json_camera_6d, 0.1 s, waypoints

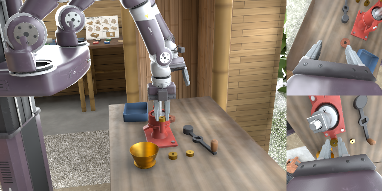R 68 76 1027, 4 94 35, 100 -5 2, 25. L 163 -51 1295, 23 95 -23, -95 16 -28, 76. Base. Camera 552, -5 -94 -35
{"right": {"position": [0.068, 0.076, 1.027], "rotation": [-0.034, -0.347, 0.937, 0.999, -0.050, 0.017], "gripper": 0.025}, "left": {"position": [0.163, -0.051, 1.295], "rotation": [0.224, -0.278, -0.934, -0.948, 0.161, -0.275], "gripper": 0.076}, "base": [0.000, 0.000, 0.000]}

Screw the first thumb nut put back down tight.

{"right": {"position": [0.068, 0.076, 1.026], "rotation": [-0.047, -0.346, 0.937, 0.998, -0.055, 0.030], "gripper": 0.013}, "left": {"position": [0.162, -0.051, 1.296], "rotation": [0.229, -0.278, -0.933, -0.946, 0.161, -0.280], "gripper": 0.076}, "base": [0.000, 0.000, 0.000]}
